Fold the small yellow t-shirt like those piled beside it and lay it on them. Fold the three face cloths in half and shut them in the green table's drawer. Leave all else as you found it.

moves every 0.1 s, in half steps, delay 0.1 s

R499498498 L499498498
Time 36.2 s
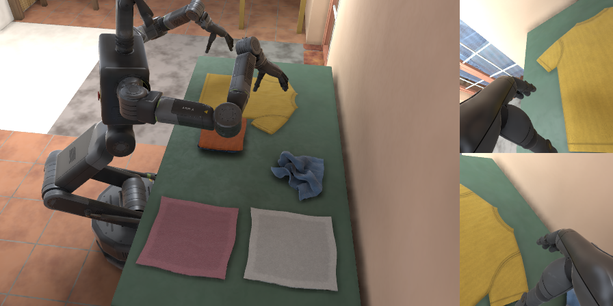C543 R548726589500600500597500524096t515488623i521606624m504606625r487607622l472604602e505709512 L496735679500600500403500475096t515512623i521394624m504394625r487393622l472396602e416725713

B501503497
B502511491
B504523481
B507535471
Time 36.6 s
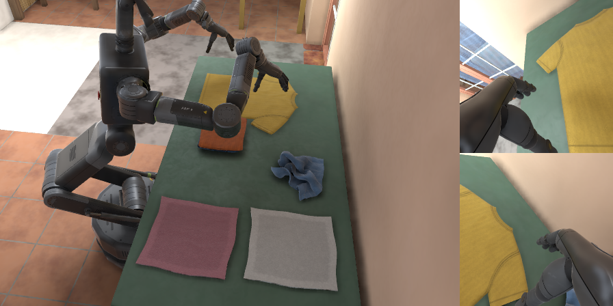C543 R548726588500600500597500523096t515488623i521606624m504606625r487607622l472604602e505709512 L497734679500600500403500477096t515512623i521394624m504394625r488393622l472396602e418725715

B510545463
B511552458
B513557453
B514562449
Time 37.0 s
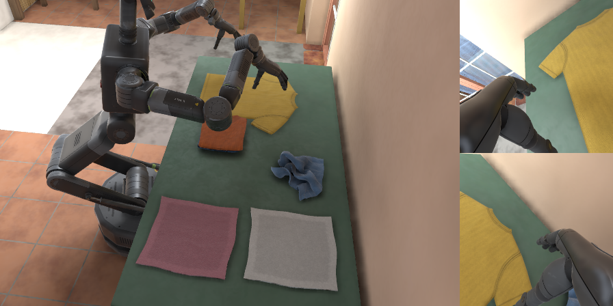C543 R548726592500600500599500512096t515488623i521606624m504606625r487607622l472604602e497709520 L507735689500600500401500488096t515512623i521394624m504394625r487393622l472396602e431725730

B514562449
B514561449
B513557452
B512551457
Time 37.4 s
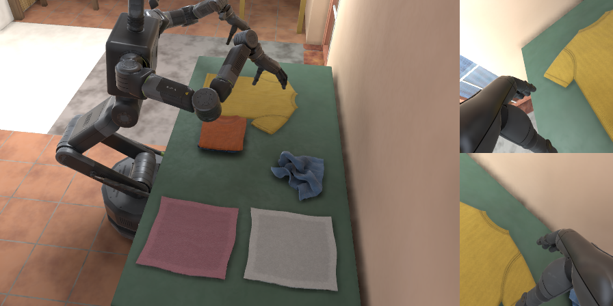C543 R548726597500600500600500497096t515488623i521606624m504606625r487607622l472604602e487709532 L523735698500600500400500503096t515512623i521394624m504394625r487393622l472396602e453725750

B510543464
B507534472
B504524480
B502512490
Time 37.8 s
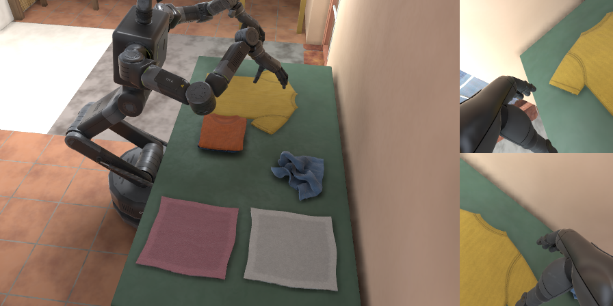C543 R549726599500600500599500486096t515488623i521606624m504606625r487607622l472604602e480709543 L534735703500600500401500513096t515512623i521394624m504394625r487393622l472396602e474725763

hold
hold
hold
hold
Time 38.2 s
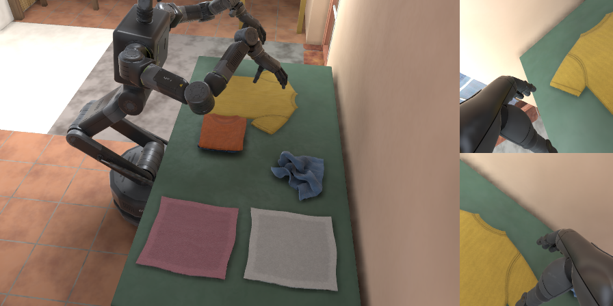C543 R549726598500600500599500486096t515488623i521606624m504606625r487607622l472604602e480709544 L534734702500600500401500514096t515512623i521394624m504394625r488393622l472396602e474725764

hold
hold
hold
hold
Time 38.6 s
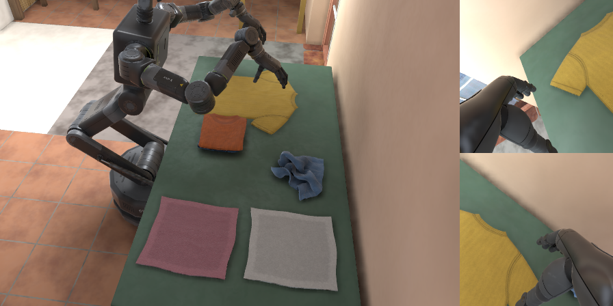C543 R549726599500600500599500486096t515488623i521606624m504606625r487607622l472604602e480709544 L535735703500600500401500514096t515512623i521394624m504394625r487393622l472396602e474725764

L510502494500514500500t500497501i500503501m500504500r500504500l500503502
L523508491500526500500t500491501i500509501m500509500r500510500l500507504
L531514489500534500500t500488501i500511501m500512500r500512500l500509504
L531514489500534498500t500488500i500512500m500512500r500512500l501509504
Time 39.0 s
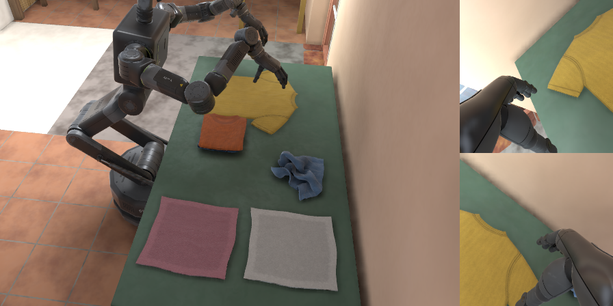C543 R549726599500600500599500486096t515488623i521606624m504606625r487607622l472604602e480709544 L539736702499600500404499528086t515504625i521403626m504402625r488402622l472402606e475727764

L530512487500534498500t500489500i500511500m500512500r500512500l501508503
L528510486500534498500t500488500i500511500m500512500r500512500l500509502
L530510489500534500500t500486500i500511500m500512500r500512500l500512501
L530512489500534500500t500488500i500511500m500512500r500512500l500514501
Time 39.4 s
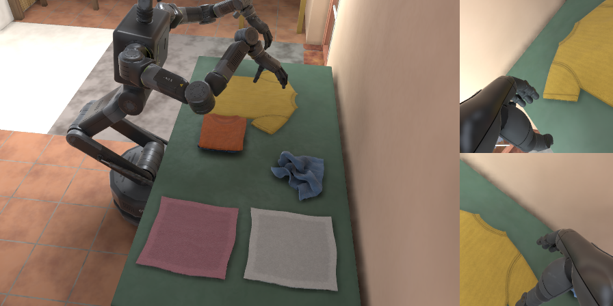C543 R549726599500600500599500486096t515488623i521606624m504606625r487607622l472604602e480709544 L545739699500600500414500550057t515489624i521417626m504417625r488417622l473415609e477728761

L531512489500534500500t500490500i500511500m500510500r500507500l500506500
L530512489500534498500t500491499i500506499m500503499r500505500l500505500
L530512489500532498500t500501500i500502500m500501500l500501500
L528514488500532500500t500499500i500501500m500502500r500503500l500503500
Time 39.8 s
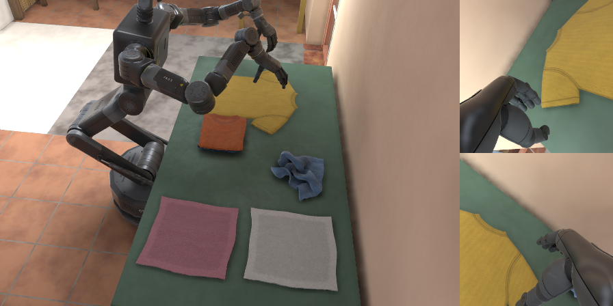C543 R549726599500600500599500486096t515488623i521606624m504606625r487607622l472604602e480709544 L552743697500600500428500569038t515479624i521427625m504425625r488425622l473423609e481730757

L526516486500532500500t501488498i500508499m500505500
L523518483500530500500t500499500i500501500m500501500
L521520481500530498500t500491498i500505499m500503499
L521522482500530498500t499506501i500497501m500499500
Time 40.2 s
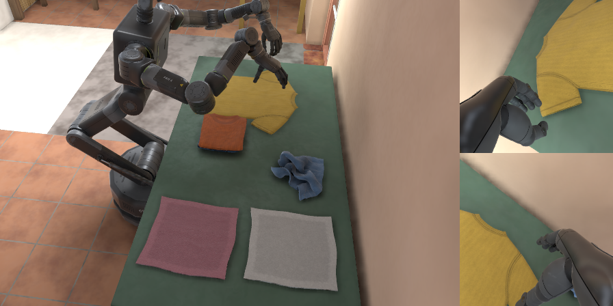C543 R549726599500600500599500486096t515488623i521606624m504606625r487607622l472604602e480709544 L557747694500600500445499583030t515475624i521430625m504428625r488427622l473425609e486731751

L519522482500530500500
L519522482500530500500
L521522481500530500500
L521522482500528498500
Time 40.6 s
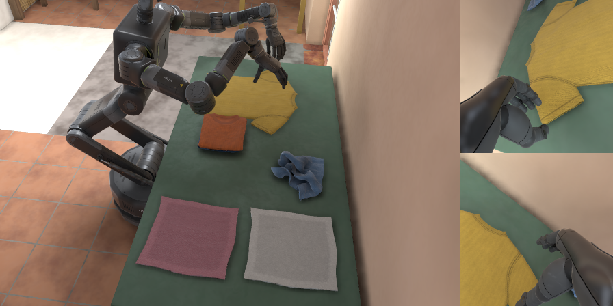C543 R549726599500600500599500486096t515488623i521606624m504606625r487607622l472604602e480709544 L562752691500600500464500593035t515478624i521428626m504428625r488427622l473425609e491732744

L519522480500528500500
L519520482500530500500i500499500
L521520482500530500500
L519520482500528498500
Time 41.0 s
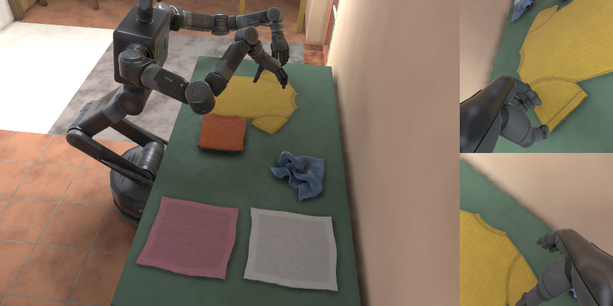C543 R549726599500600500599500486096t515488623i521606624m504606625r487607622l472604602e480709544 L566756688499600500481500598036t515479624i521428626m504428625r488427622l473425609e495731738

L511512488500518498500
L503502495
hold
hold
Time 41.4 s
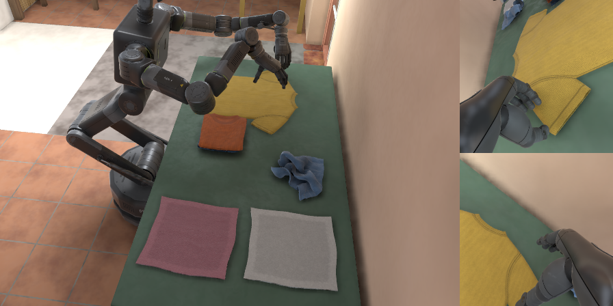C543 R549726599500600500599500486096t515488623i521606624m504606625r487607622l472604602e480709544 L568759686500600500492500600036t515479624i521428626m504428625r488427622l473425609e499730732

hold
hold
hold
L496496499
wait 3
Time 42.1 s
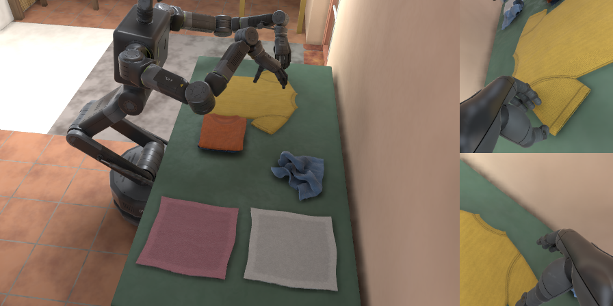C543 R549726599500600500599500486096t515488623i521606624m504606625r487607622l472604602e480709544 L568758686500600500492500600036t515479624i521428626m504428625r488427622l473425609e499730732

hold
R497500505504500501500
R494504515508498502500
R491508527514496503500e500504500
R487512536519494505500e499504498
R482514547527494509500e499508498 L498496500
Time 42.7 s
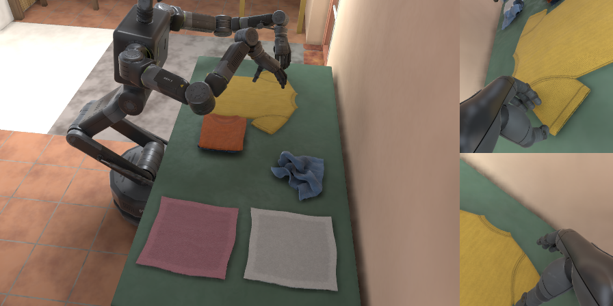C543 R548727602498600505599502487096t515488623i521606624m504606625r487607622l472604602e480710544 L568759686500600500492500600036t515479624i521428626m504428625r488427622l473425609e499730732

R475516560533494510500e498512500
R468516570540494514500e498514500
R462514577545494517500e497516497
R455510584552494523500e497520497
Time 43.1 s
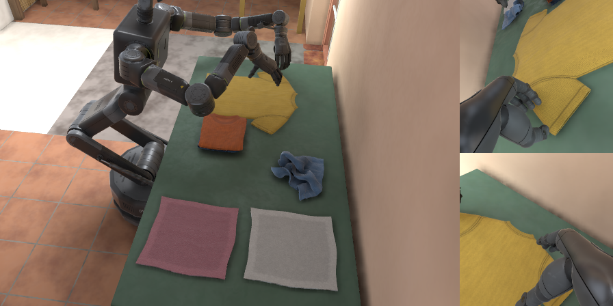C543 R543731615491596526599511493096t515488623i521606624m504606625r487607622l472604602e480711544 L568758686500600500492500600036t515479624i521428626m504428625r488427622l473425609e499730732

R447500590557496528500e495520497
R441490590562500534500e494522499
R434478591568502541500e493524496
R433466589570506550500e493526496
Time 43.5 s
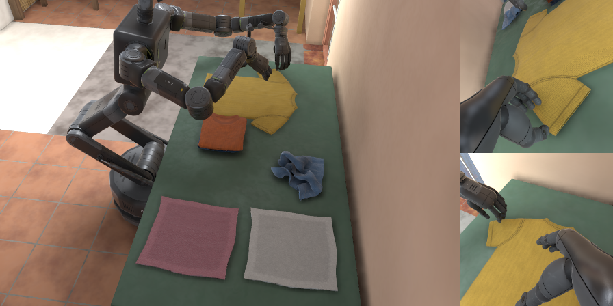C543 R533731634473576559595531504096t515488623i521606624m504606625r487607622l472604602e479715543 L568758686500600500492500600036t515479624i521428626m504428625r488427622l473425609e499730732

R437452581572508559500e493526496
R441438572574512566500e492526498
R451428558575514574500e489528495
R463422542574516584500e488530497
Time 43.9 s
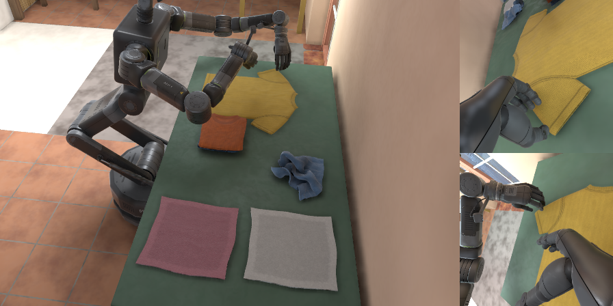C543 R520720652457524587578559522096t515488623i521606624m504606625r487607622l472604602e478720543 L568758686500600500492500600036t515479624i521428626m504428625r488427622l473425609e499730732

R481422528572518592500e488532497
R501426513570520600500e488532497
R521438499567520605500e488532497
R538454487563520612500e488532499
